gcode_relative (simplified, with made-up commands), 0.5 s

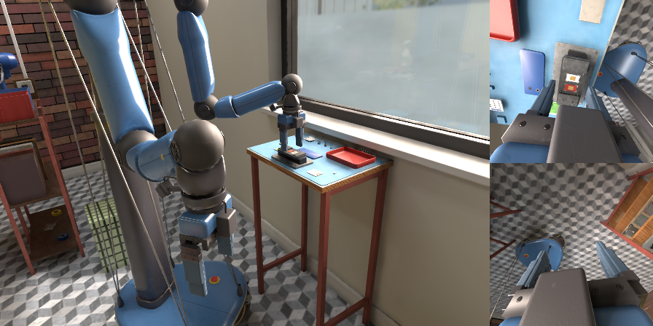R 453 -449 111, 0 0 -100, 0 -100 0, 94. L 398 293 62, 0 0 -100, -59 -80 0, 61. Base. Camera 694 -839 495, -37 84 -39, 93 38 -6

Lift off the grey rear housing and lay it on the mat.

T2 G91 G1 X-0.3 Y0.7 Z-18.4 A0.0 B0.0 C0.0 S53.5
